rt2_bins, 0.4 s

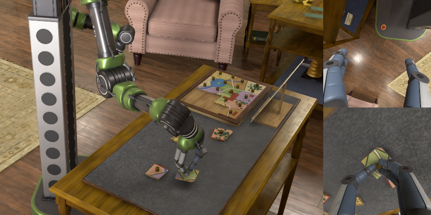R 444 -572 856, 1 -1 -100, -82 -58 -1, 3, tips 0 -10 145, 12 11 147, -12 9 147. L 128 220 739, 16 0 -99, -99 0 -16, 126, tips 0 75 145, 12 -74 147, -12 -74 147. Base. Camera 345 -1796 1826, 0 85 -52, 100 4 6

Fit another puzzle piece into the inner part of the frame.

0 135 164 143 89 110 206 255 128 128 128 128 128 128 128 128 128 128 128 128 128 128 128 0 128 128 128 128 128 128 128 128 128 128 128 128
